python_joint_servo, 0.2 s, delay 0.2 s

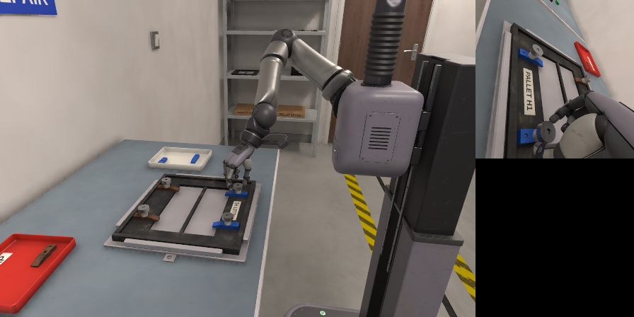R joints 129 32 45 136 52 33 -101, 373 24 42, 0 0 -100, 70 72 0, 19, tips 12 17 104, 12 62 105, 5 36 62, -8 34 56. Torso joints 706. Base. Camera 249 796 458, 15 -91 -40, -99 -16 0
arm.servo_j([2.250, 0.551, 0.785, 2.374, 0.910, 0.572, -1.768])
arm.gripper.move(0.019)
arm.move_thumb(0.012, 0.017, 0.104)
arm.move_index(0.012, 0.062, 0.105)
arm.move_middle(0.005, 0.036, 0.062)
arm.move_ring(-0.008, 0.034, 0.056)
torso.move(0.706)
base.move(0.000, 0.000, 0.000)

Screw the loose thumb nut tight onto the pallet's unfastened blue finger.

arm.servo_j([2.244, 0.550, 0.795, 2.378, 0.904, 0.599, -1.736])
arm.gripper.move(0.013)
arm.move_thumb(0.012, 0.022, 0.104)
arm.move_index(0.012, 0.058, 0.105)
arm.move_middle(0.005, 0.037, 0.062)
arm.move_ring(-0.008, 0.033, 0.055)
